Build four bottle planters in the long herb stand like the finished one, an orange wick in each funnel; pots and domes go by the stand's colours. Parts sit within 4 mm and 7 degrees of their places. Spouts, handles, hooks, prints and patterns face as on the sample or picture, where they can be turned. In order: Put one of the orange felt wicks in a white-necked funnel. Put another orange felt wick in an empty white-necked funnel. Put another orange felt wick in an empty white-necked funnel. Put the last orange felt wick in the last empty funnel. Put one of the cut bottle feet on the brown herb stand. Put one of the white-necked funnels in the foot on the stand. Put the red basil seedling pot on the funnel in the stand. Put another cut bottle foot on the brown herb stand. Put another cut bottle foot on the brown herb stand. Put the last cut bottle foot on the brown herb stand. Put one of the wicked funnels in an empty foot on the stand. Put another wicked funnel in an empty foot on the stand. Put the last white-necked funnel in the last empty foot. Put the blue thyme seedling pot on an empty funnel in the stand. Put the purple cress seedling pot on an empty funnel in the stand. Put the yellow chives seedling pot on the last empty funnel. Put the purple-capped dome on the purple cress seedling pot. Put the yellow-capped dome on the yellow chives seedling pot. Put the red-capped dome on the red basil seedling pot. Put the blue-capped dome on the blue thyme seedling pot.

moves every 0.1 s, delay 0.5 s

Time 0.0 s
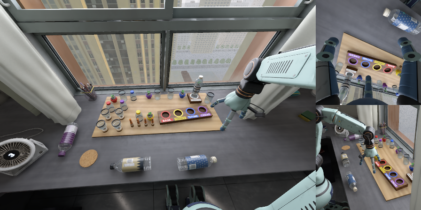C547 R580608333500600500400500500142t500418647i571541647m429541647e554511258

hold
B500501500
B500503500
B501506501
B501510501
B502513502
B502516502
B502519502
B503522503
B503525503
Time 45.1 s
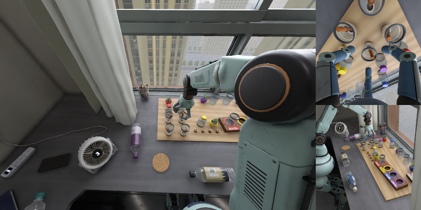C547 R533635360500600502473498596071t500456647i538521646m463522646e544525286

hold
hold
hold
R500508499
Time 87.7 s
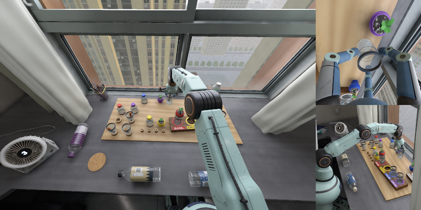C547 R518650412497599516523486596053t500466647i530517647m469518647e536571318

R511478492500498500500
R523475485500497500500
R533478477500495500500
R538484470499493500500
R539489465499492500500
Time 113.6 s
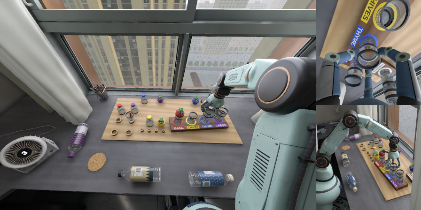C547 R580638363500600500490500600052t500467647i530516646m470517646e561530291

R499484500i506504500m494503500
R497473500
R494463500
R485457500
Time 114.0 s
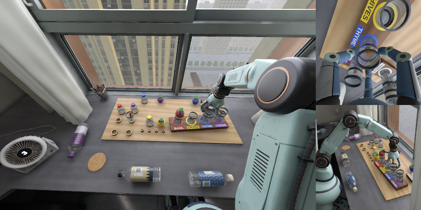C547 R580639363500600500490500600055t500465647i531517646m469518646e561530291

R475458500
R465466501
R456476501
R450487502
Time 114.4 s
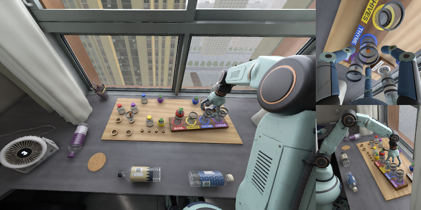C547 R580632363500600500490500600070t500457647i537521646m462521646e561528289

R448496502
R448502502
R447504502
R448505501
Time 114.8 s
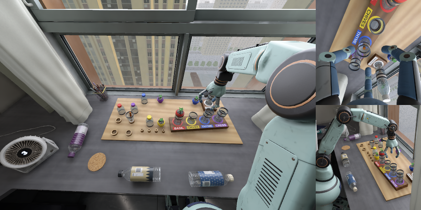C547 R570615363500600500490500600071t500456647i538521646m462521646e556522282

R448506501
R447506501
R448505502
R448505502
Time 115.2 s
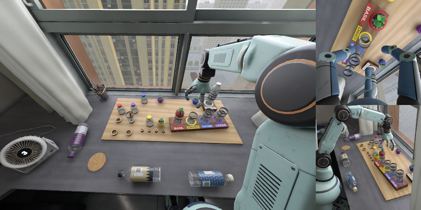C547 R548612363501600500490500600071t500456647i538521646m462521646e549521281

R448505501
R449505501
R449505501
R448505502
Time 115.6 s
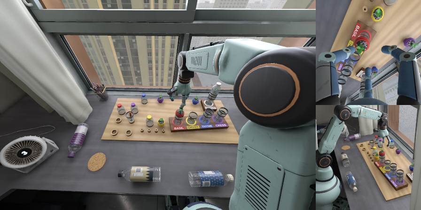C547 R525614363501600500490500600071t500456647i538521646m462521646e542523283

R448505502
R448506501
R448508501
R449512501
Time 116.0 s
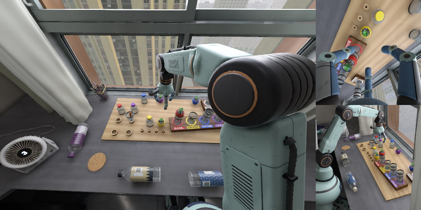C547 R502616364501600500490500600071t500456647i538521646m462521646e533527287

R450517502
R454524502
R458530501
R466533501
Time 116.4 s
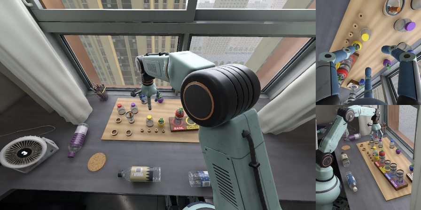C547 R479618364501600500490500600071t500456647i538521646m462521646e522535292

R475533501
R485527501
R492518500
R496509500
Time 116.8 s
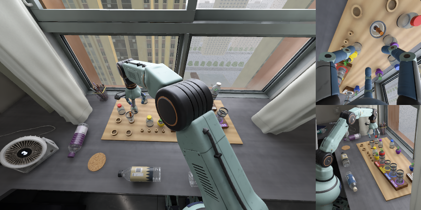C547 R460624364501600500490501599071t500456647i538521646m462521646e509547296

hold
hold
hold
R500507498
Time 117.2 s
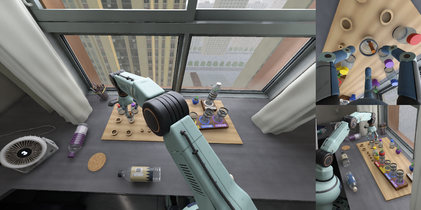C547 R446639364501600499490501599071t500456647i538521646m462521646e501559299

R499514497
R499518498
R500518500
R500511500
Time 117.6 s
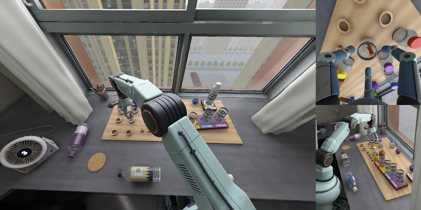C547 R445641364500600500490500599071t500456647i538521646m462521646e500560300

R500503500
hold
hold
Rt500512500i490494500m510495501
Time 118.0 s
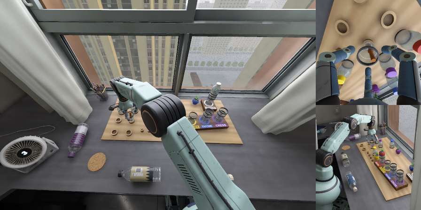C547 R445648363500600500490500599071t500456647i538521646m462521646e500561300

hold
Rt500511500i490495500m510495500
Rt500504499i495498499m505497499
Rt500504498i494497498m505497498
hold
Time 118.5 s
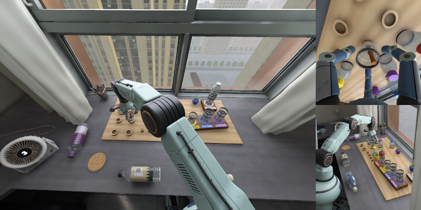C547 R445649363500600500490500599071t500456647i538521646m462521646e500562300

R500496500t500503499
R500489500
R500482500i496497499
R500477500
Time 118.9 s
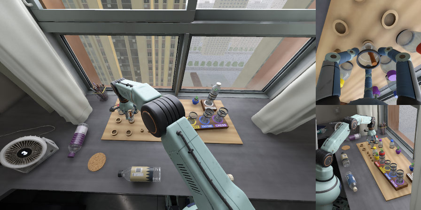C547 R445649363500600500490500599052t500467647i530517647m470518647e500562300

R500472500
R501464501
R507456503
R515452506
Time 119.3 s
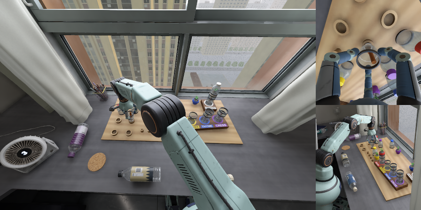C547 R445647363500600500490500599052t500467646i529517646m470517646e500561300

R524456511
R535464514
R543475516
R548482516
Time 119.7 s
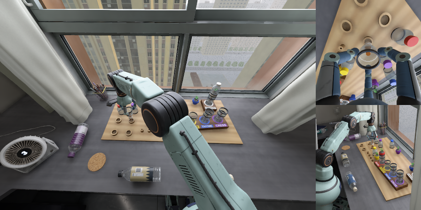C547 R445635364500600500490500599052t500467646i530516646m470517646e501557298

R551487515
R552488512
R553488509
R554488507
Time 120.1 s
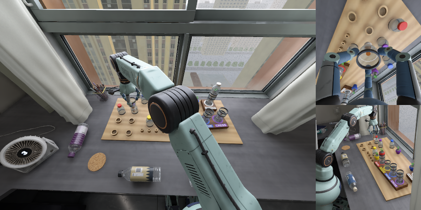C547 R455616368500600500490500599052t500467646i530516646m470517646e507551298

R553488504
R553488500500501499500
R554488497
R553488494
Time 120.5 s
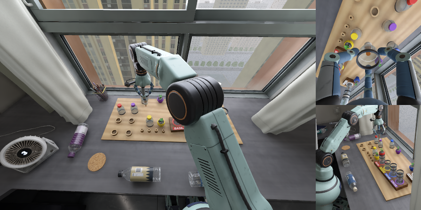C547 R476610375500600500490500599052t500467646i530516646m470517646e519544299

R552489491
R552489489
R552490486
R552494483
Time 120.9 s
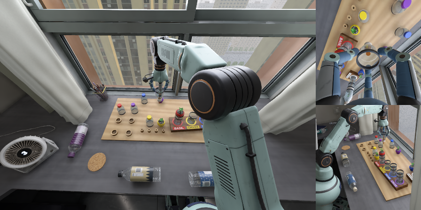C547 R500604377500600500490500600052t500467646i530516646m470517646e530535295

R550502480
R547511479
R540521481
R531529484
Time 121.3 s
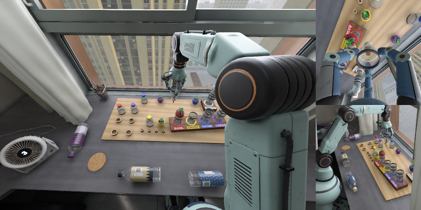C547 R523599374500600500491500600052t500467646i530516646m470517646e541527289

R521530489
R512524493
R505515497
R501506499
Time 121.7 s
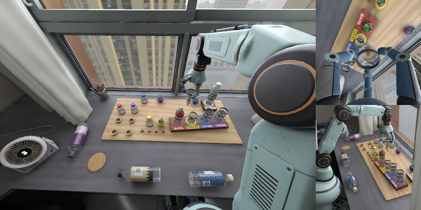C547 R544600366500600500491500600052t500467646i530516646m470517646e548521281

hold
hold
R500500500
R500501500
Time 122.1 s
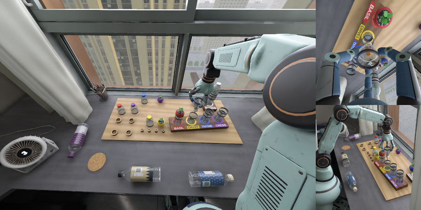C547 R554611361500600500491500600052t500467646i530516646m470517646e551520279

R500508500
R500516500
R500529501
R500539501
R499541500
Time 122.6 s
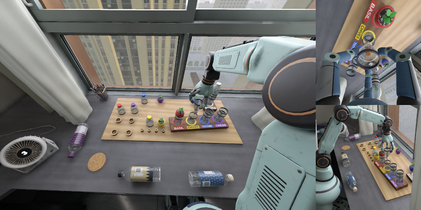C547 R555613361500600500491500600052t500467646i530516646m470517646e551520279

R499535500
R500527500
R500519500
R500508500
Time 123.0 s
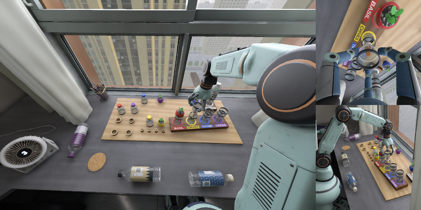C547 R555623361500600500491500600052t500467646i530516646m470517646e551522282

R500502499
hold
R500500500
Rt500503500m504499500
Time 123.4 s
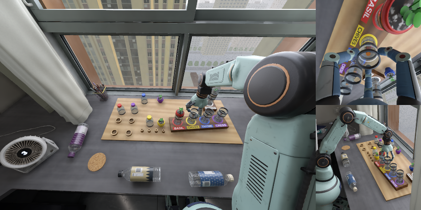C547 R555636361500600500491500600052t500467646i530516646m470517646e552526288

R500501500t500501500i499499500m501500500
R500502500t500499500i501501500m499500500
Rt500497500i503502500m497501500
R500500500t500495500i504503500m495502500
R500493500t500491500i507505500m492505500
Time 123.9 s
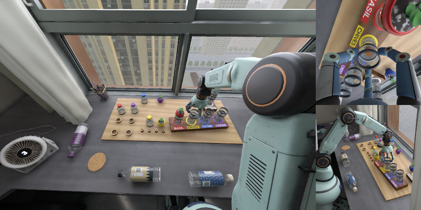C547 R555638361500600500491500600052t500467646i530516646m470517646e552527289

R500483500i506504500m494504500
R501472502500499500500m497503500
R503465507m499501500
R508473518501499500500
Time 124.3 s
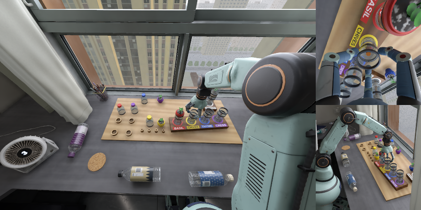C547 R555639361500600500491500600055t500465647i531517646m469518647e552527289

R512486529502498500500
R516501539503498499500
R519511546504498499500
R520516549504497499500
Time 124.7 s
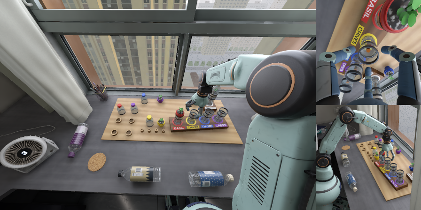C547 R555632361500600500490500600071t500457646i537521646m462522647e552525286

R520518550505497499500
R520518549505497499500
R520519548505497499500
R518521544504497499500
